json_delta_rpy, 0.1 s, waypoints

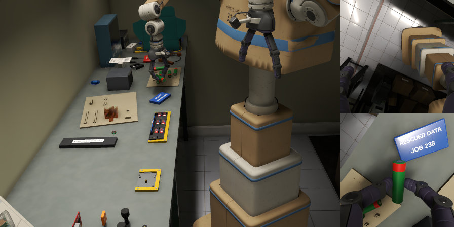R 232 -455 86, -2 -1 -100, 99 16 -2, 12, tips 0 -13 146, 0 16 146. L 261 303 375, 0 0 -100, 0 -100 0, 126, tips 0 75 146, 0 -74 147. Base. Camera 853 1051 730, -35 -81 -46, -90 43 -8

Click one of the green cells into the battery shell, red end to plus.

{"right": {"position": {"x": 44.1, "y": 45.3, "z": 0.0}, "rotation": {"roll": -0.1, "pitch": 1.8, "yaw": 28.5}, "grip": 0.00, "thumb": {"thumb_x": 0.0, "thumb_y": 16.5, "thumb_z": -7.7}, "index": {"index_x": 0.0, "index_y": -23.7, "index_z": -11.6}}, "left": {"position": {"x": -1.1, "y": -0.1, "z": 0.3}, "rotation": {"roll": -0.1, "pitch": -0.1, "yaw": 0.0}}, "base": {"forward": 0.1, "left": 0.1, "turn_left": 0.1}}
